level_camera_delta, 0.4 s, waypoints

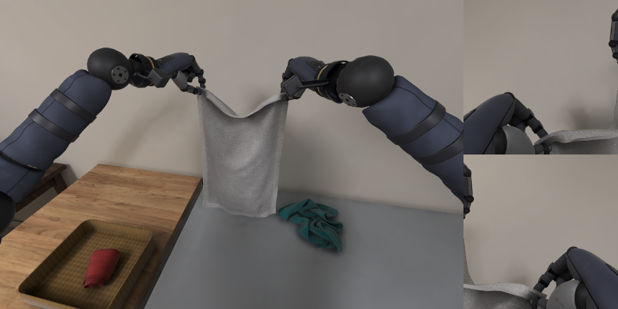R 133 154 528, -16 74 65, -18 -67 72, 0, tips 16 40 123, 16 57 125, 7 45 63, -10 43 56, -22 42 51. L -85 153 576, 41 74 53, -46 67 -58, 0, tips 15 -40 123, 16 -56 125, 7 -45 62, -10 -43 56, -22 -42 51. Base. Head 4 32. Camera 1475, 0 53 85, 100 0 0

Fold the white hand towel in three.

R500500500t501512496i502486495m500500500r499499501l500500500 L500500500t501488496i502514494m500500500r500500500l500500500 B500500500
